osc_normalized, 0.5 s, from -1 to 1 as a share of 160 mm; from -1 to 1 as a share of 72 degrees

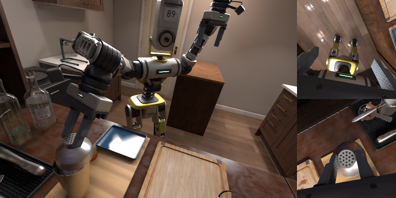R 508 -539 1197, 24 -47 -85, -89 -46 1, 36. L 338 50 1403, 0 0 -100, 0 -100 0, 110. Base. Camera 806 -524 1465, -74 46 -48, 47 87 11

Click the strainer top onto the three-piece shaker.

[0.024, -0.057, -0.027, 0.000, 0.000, 0.000, 0.53, 0.000, 0.000, 0.000, 0.000, 0.000, 0.000, -1.00, 0.000, 0.000, 0.000]
